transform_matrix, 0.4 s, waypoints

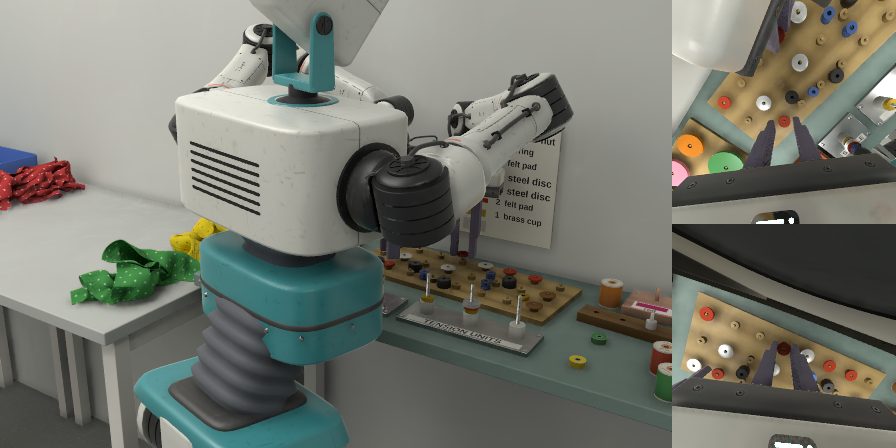R 504 54 40, 0 0 -100, 45 -89 0, 24. L 379 130 51, 1 0 -100, -46 -89 0, 33. Base. Camera -616 -873 585, 62 72 -33, 76 -65 0
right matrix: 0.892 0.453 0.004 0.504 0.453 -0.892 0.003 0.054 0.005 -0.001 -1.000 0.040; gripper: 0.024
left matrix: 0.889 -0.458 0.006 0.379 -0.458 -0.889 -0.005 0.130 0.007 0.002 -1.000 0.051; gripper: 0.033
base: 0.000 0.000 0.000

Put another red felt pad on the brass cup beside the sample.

right matrix: 0.892 0.453 0.003 0.450 0.453 -0.892 0.003 -0.018 0.004 -0.001 -1.000 0.091; gripper: 0.017
left matrix: 0.889 -0.458 0.006 0.379 -0.458 -0.889 -0.005 0.130 0.007 0.001 -1.000 0.051
